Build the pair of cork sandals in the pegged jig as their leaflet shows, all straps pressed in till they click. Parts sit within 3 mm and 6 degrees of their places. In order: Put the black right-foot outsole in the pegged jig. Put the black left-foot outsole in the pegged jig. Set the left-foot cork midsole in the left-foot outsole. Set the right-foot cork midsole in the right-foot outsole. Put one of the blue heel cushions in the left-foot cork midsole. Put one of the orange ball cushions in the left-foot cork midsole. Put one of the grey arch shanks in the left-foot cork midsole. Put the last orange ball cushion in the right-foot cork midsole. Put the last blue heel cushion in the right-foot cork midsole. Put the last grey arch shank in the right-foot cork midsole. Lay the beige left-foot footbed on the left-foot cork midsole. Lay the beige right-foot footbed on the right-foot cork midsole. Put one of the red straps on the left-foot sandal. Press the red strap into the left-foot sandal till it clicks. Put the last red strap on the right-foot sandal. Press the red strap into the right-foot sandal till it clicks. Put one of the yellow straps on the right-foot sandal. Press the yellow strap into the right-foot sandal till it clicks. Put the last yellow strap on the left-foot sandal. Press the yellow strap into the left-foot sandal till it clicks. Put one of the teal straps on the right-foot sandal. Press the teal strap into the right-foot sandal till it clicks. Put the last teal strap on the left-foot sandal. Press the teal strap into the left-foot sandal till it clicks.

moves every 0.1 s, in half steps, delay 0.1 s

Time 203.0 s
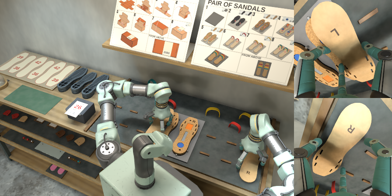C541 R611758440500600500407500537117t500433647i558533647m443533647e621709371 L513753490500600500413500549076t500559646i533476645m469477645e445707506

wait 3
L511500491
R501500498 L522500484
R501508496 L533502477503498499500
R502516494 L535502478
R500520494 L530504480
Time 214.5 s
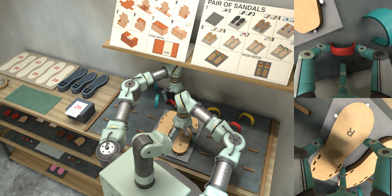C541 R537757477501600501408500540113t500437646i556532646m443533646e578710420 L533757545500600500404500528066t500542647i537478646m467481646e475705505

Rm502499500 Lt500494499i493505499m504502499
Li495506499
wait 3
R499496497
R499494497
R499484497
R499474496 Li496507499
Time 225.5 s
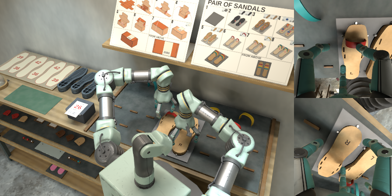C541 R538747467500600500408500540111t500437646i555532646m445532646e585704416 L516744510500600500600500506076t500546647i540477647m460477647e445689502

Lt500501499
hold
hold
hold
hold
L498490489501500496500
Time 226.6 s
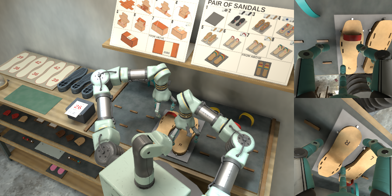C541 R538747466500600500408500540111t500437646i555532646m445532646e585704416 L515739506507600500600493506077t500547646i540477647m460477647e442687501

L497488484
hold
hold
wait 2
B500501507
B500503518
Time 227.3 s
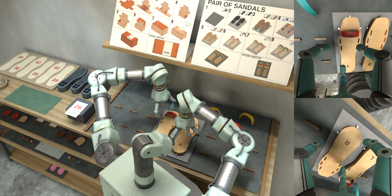C541 R538747466500600500408500540111t500437646i555532646m445532646e585704416 L514738504510599501599490506077t500547646i540477647m460477647e439688501

L499496497 B500505533
B500506546
B500508558
B500509568
B500511575
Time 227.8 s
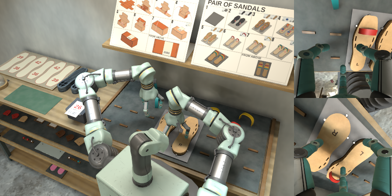C541 R524747473500600500404500528111t500437646i555532646m445532646e577704429 L496737508510599502598490518077t500547646i540477647m460477647e422688495

B500511580
B500511582
B500511582
B500511579
B500510573
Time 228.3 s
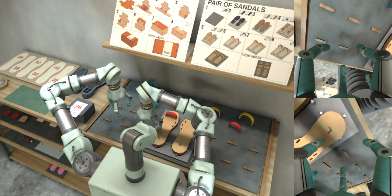C541 R491747483500600500400500501111t500437646i555532646m445532646e554704454 L455737508509599504589490544077t500547646i540477647m460477647e386688476

B500509565
B501508555
B501506543
B500504530
B500502515
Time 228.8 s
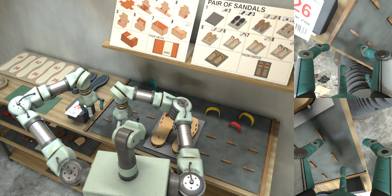C541 R464747483500600500402500480111t500437646i555532646m445532646e531704469 L423737500508599506578490562077t500547646i540477647m460477647e363688455

hold
hold
hold
hold
hold
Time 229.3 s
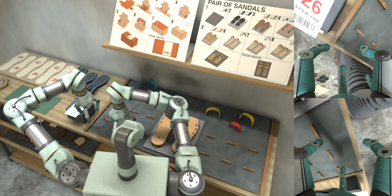C541 R461747483500600500403500477111t500437646i555532646m445532646e528704470 L420737499508599507576490564077t500547646i540477647m460477647e361688452

hold
hold
hold
hold
R520498498500494500500t500503500i496498500m504497500
R539500498500488500500t500511500i489494500m511494500
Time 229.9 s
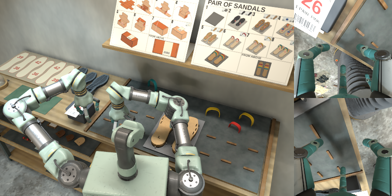C541 R461747483500600500403500477111t500437646i555531646m445532646e528704470 L419737499508599507576490564077t500547646i540477647m460477647e361688452

R566500499500480500500t500511500i489494500m511494500
R583500498500474500500t500509500i491495500m505497500
R604500497500468500500t500505500m505497500
R619500498500462500500t500504500
R636502497500458500500t500495500i496498500m505497500
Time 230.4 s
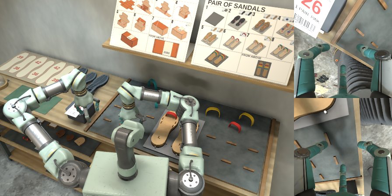C541 R476748483500600500408500461085t500449647i543525646m456526646e541704470 L419737499508599507576490564077t500547646i540477647m460477647e361688452

R647502497500454500500t500501500i493496500m508495500
R655502497500452500500t500502500i498499500m502499500
R657502498500450500500t500508500i496497500m504498500
R657502498500450500500t500502500i503502500m496502500e633498437
R657502498500450500500i503502500m497502500
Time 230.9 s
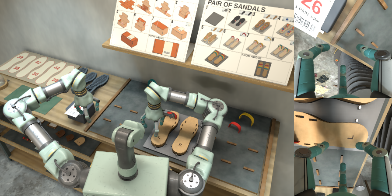C541 R506749483499600500426499433075t500453647i539522646m461522646e570703463 L419737499508599507576490564077t500547646i540477647m460477647e360688452

R657500498500450500500
R657500498501450498500
R657502496501450498500
R657502498501450498500
R657504498500448500500
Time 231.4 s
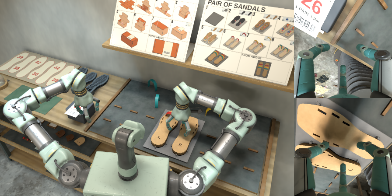C541 R539749483499600500454500411080t500452647i542524646m459524646e595701446 L419737499508599507576490564077t500547646i540477647m460477647e360688452

R657504498500448500500
R657508498501448498500
R656510500501450498500
R652514500501450498500
R647516501501452498500
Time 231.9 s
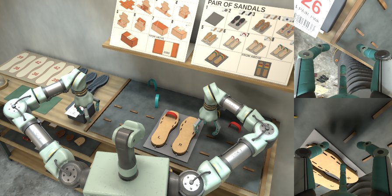C541 R572751483499600500489500401080t500452647i542524646m459524646e611700426 L420737499508599507576490564077t500547646i540477647m460477647e360688452

R635516501501456498500
R620512502501462496500
R599510506501468498500
R583506511501474498500
R562502517501482498500
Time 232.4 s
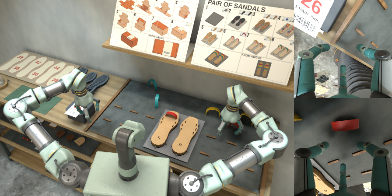C541 R598755483499600500518500402080t500452647i542524646m459524646e616702416 L420737499508599507576490564077t500547646i540477647m460477647e360688452

R545500517501488498500
R523498512
hold
hold
hold
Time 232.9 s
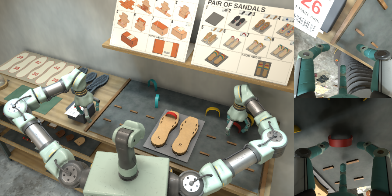C541 R606755486500600500524500403080t500452647i542524646m459524646e616701416 L420737499508599507576490564077t500547646i540477647m460477647e360688452

hold
hold
R498498499
hold
R496496499
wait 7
R502502507500498500500
R504506514500496500500
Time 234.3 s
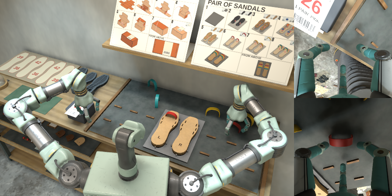C541 R605755486500600500524500403080t500452647i542524646m459524646e616701417 L420737499508599507576490564077t500547646i540477647m460477647e360688452

R507508517
R508508513
R506504506
R504502501
hold
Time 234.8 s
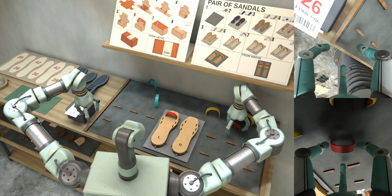C541 R607757489500600500526500403080t500452647i542524646m459524646e615702419 L420737499508599507576490564077t500547646i540477647m460477647e360688452

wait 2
Rt500508500i493496500m507496500
Rt500502500i497498500m503498500
Rt500505499i494496499m506496499
Rt500505500i496497500m504498500
Rt500505500m504498500
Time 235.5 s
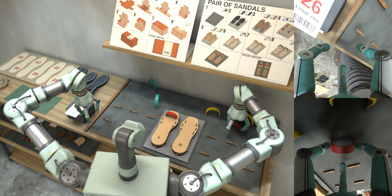C541 R607757489500600500526500403070t500456646i537521646m463521646e615702419 L420737499508599507576490564077t500547646i540477647m460477647e360688452

Rt500500501i500500501m500500501
Rt500502500i495497500m503498500
Rt500503499i494496499m504498499
Rt500506499i493495499m506497499
Rm505497499
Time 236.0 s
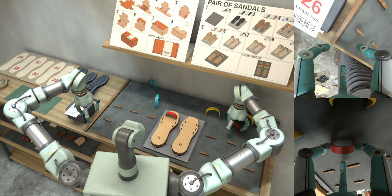C541 R607757489500600500526500403064t500458647i535521647m468519646e615702419 L420737499508599507576490564077t500547646i540477647m460477647e360688452

Rt500506499
Ri495494499
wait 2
R493492496502498501500
R484486492505498497500
R467480485508496496500
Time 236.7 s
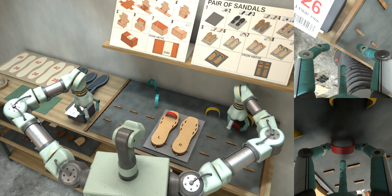C541 R607757489500600500526500404061t500458647i535522647m472516645e615702419 L420737499508599507576490564077t500547646i540477647m460477647e360688452

R451478482511494493500
R429476480509490492500
R408472486509486492500
R386466495504482495500
R372462505500480500500
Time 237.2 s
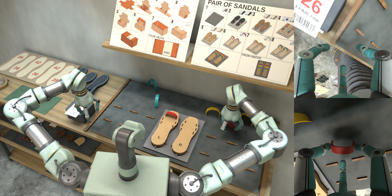C541 R596753487504600506532504405061t500459647i535522647m472516645e616701416 L420737499508599507576490564077t500547646i540477647m460477647e360688452

R363460513495478503500
R361462517492478504500
R370472517492478506500
R383482516492480506500i495493498
R401494513494482506500
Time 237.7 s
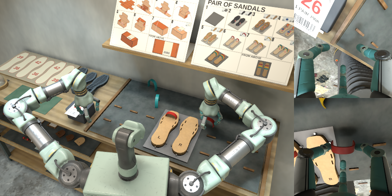C541 R569746489503600504546502411061t500459647i535522647m472516645e607695429 L420737499508599507576490564077t500547646i540477647m460477647e361688452

R418504511494486504500
R438510509497490503500
R456512506497492503500
R476508502i496493499
hold
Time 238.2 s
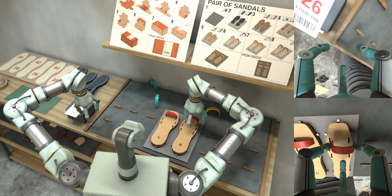C541 R552747492500600500554500416061t500458647i534521646m472516645e599694440 L419737499508599507576490564077t500547646i540477647m460477647e360688452

R499500497500500500500
hold
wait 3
R503496499
hold
hold
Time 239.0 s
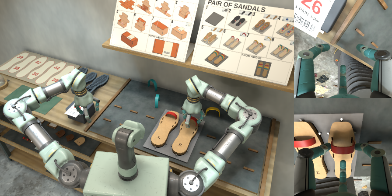C541 R550748492500600500555500417061t500458647i535521646m472516645e598695441 L419737499508599507576490564077t500547646i540477647m460477647e360688452

hold
hold
R501498498
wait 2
R501502504499498497500
R501506509499494496500
R501510509
R501510504
R500514500
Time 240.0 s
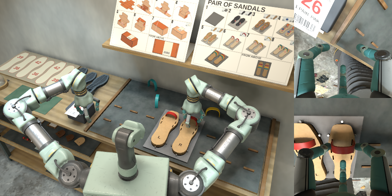C541 R551749494502600499557498418061t500458647i535521646m472516645e597695442 L419737499508599507576490564077t500547646i540477647m460477647e360688452

R499518497
R501518498
R501512498
hold
hold
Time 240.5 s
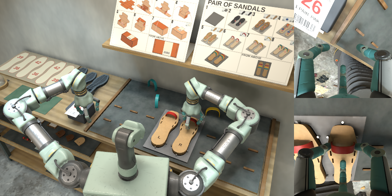C541 R551752494502600499557499418061t500458647i535521646m472516645e597697442 L419737499508599507576490564077t500547646i540477647m460477647e360688452

hold
R501498498t500504499i497495499
Rt500501500i499498500
Rt500499500i501500500m499500500
Rt500498500i502501500m498501500
Rt500497500i503502500m496502500
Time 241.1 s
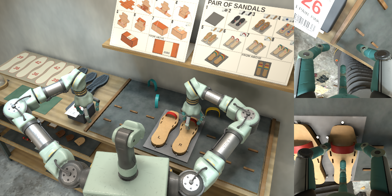C541 R551752494502600499557499418063t500457647i536522647m471516645e597697442 L419737499508599507576490564077t500547646i540477647m460477647e360688452

Rt500496500i504502500m496503500
Rt500496500i504502500m491505501
Rt500499500i503501500m492505501
Rm493504501
hold
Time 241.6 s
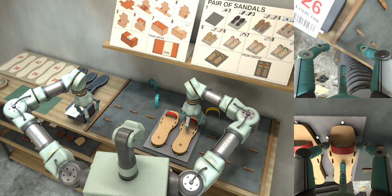C541 R551752494502600499557499418075t500453647i540524647m462522646e597697442 L419737499508599507576490564077t500547646i540477647m460477647e360688452

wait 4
R501496498
R501486498
R501474496
R509460492
R520456486
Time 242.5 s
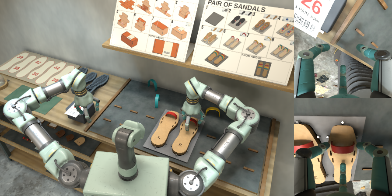C541 R551751494502600499557499418077t500453647i540524647m460523646e597696442 L420737499508599507576490564077t500547646i540477647m460477647e360688452

R534462480499500502500
R542474474501500503500
R542488474
R535498478501500503500
R522506486
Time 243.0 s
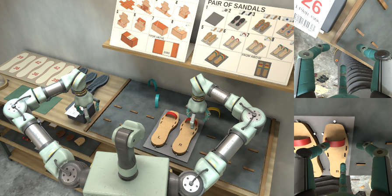C541 R557745490501600500557500418077t500453647i540524647m460523646e601693436 L419737499508599507576490564077t500547646i540477647m460477647e360688452

R511512493
R503520497
R501526498
R499528496
R500534494
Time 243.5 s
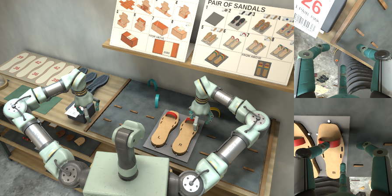C541 R559747489499600501557501418077t500453646i540524647m460523646e604695434 L419737499508599507576490564077t500547646i540477647m460477647e360688452

R502532494
hold
R501516496
R502500494t500501502
R502486494
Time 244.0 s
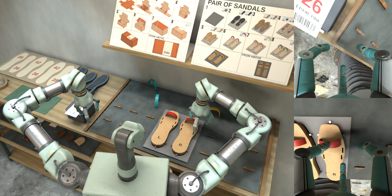C541 R559748489498600505557505418077t500453645i540524647m460523646e605697433 L419737499508599507576490564077t500547646i540477647m460477647e361688452

R501474496
R501468496t500502501
R499466497t500501500
R499478496t500500499
R499488497
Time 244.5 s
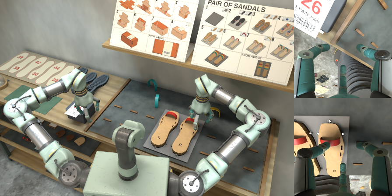C541 R560743489499600500557501418076t500454648i540524647m460523646e603693434 L420737499508599507576490564077t500547646i540477647m460477647e361688452

hold
hold
hold
hold
R518502498503504499500t500492500i507504500m492504500
R537506498505508497500t500489500i509505500m491505500
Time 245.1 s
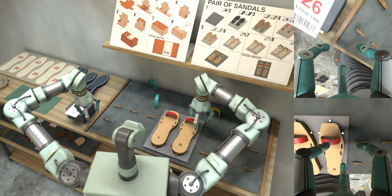C541 R559742489500600500557500418077t500454646i540524647m460523646e603692434 L420737499508599507576490564077t500547646i540477647m460477647e360688452

R563516496508512496500
R579524497508516496500
R596534496508520496500
R610542499508522494500m499501500
R626546502508524494500
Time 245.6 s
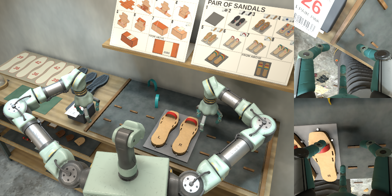C541 R572746489502600504550502413097t500443646i549529647m452528646e609695427 L420737499508599507576490564077t500547646i540477647m460477647e360688452

R635544507508526496500
R641536514505526497500
R642526518503526499500
R633512524501524498500
R621504528500522500500
